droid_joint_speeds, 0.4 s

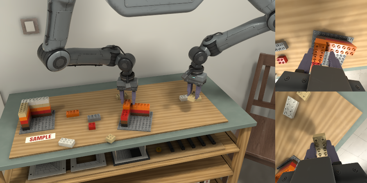R joints -30 52 -33 117 -32 -57 136, 123 -268 127, 0 0 -100, -77 -64 0, 31. L joints 7 22 -64 96 -55 -71 96, 195 47 104, 0 0 -100, -38 -92 0, 46. Torso joints 698. Base. Camera -861 287 787, 83 -23 -50, -27 -96 -1

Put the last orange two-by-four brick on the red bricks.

[0.83, -0.49, -0.74, -0.16, -0.52, -0.48, -1.26, 1.00, -0.31, 0.11, 0.57, 0.22, -0.26, -0.09, 0.51, 0.51, 0.000, 0.000, 0.000, 0.000]
